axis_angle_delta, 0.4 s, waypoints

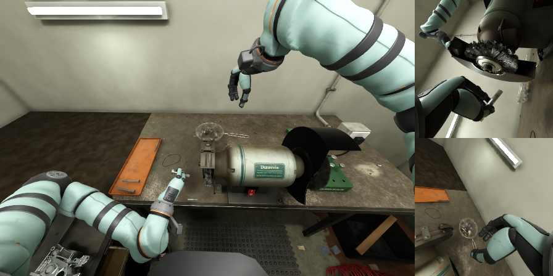R 452 -69 369, 0 0 -100, 92 38 0, 28, tips 13 19 105, 18 59 106, 4 60 105. L 375 114 116, 89 12 -44, -44 48 -76, 4, tips 15 -30 104, 18 -48 106, 3 -46 105. Base. Head 2 40. Camera 103 3 550, 73 2 -68, 3 -100 0

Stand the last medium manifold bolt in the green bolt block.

right position: -0.3 10.7 -0.4; rotation: 0.01 -0.05 1.00 4.5; gripper: 2.8; thumb: 0.0 0.0 0.0; index: 0.0 0.0 0.0; middle: 0.0 0.0 0.0
left position: 4.4 2.1 3.1; rotation: 0.96 -0.22 -0.16 23.6; gripper: 0.0; thumb: -0.1 -1.6 -0.6; index: -0.1 1.1 -0.4; middle: 0.0 0.5 -0.2
base: 0.0 0.0 0.0
